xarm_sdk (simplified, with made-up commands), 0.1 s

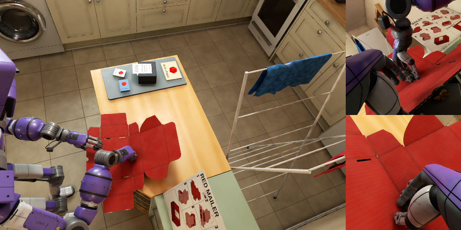R 516 -56 818, -2 -1 -100, 93 38 -2, 13, tips 15 34 124, 21 61 125, 4 63 126, -13 65 122. L 376 26 839, 56 -32 -76, -66 38 -65, 68, tips 16 -2 124, 21 -85 125, 4 -85 125, -12 -86 122. Base. Camera 486 -489 1986, 26 45 -86, 94 -33 11
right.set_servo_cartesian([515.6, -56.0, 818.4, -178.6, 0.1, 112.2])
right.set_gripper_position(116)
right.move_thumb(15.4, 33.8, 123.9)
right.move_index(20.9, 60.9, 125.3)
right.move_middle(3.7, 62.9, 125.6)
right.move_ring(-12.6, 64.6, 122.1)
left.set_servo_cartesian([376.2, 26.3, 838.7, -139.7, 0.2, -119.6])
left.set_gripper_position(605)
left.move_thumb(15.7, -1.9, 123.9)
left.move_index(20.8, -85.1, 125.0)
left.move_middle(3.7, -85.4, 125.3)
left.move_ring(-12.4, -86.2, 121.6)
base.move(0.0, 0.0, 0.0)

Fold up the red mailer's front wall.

right.set_servo_cartesian([512.0, -57.4, 804.0, -177.3, 0.2, 112.3])
right.set_gripper_position(196)
right.move_thumb(15.2, 30.9, 124.2)
right.move_index(21.9, 71.0, 127.3)
right.move_middle(4.2, 64.9, 126.7)
right.move_ring(-12.6, 65.1, 122.4)
left.set_servo_cartesian([397.3, 24.1, 864.9, -146.6, 0.1, -119.6])
left.set_gripper_position(472)
left.move_thumb(14.7, -10.0, 123.9)
left.move_index(20.7, -85.2, 125.0)
left.move_middle(3.8, -85.5, 125.6)
left.move_ring(-12.5, -86.1, 121.6)
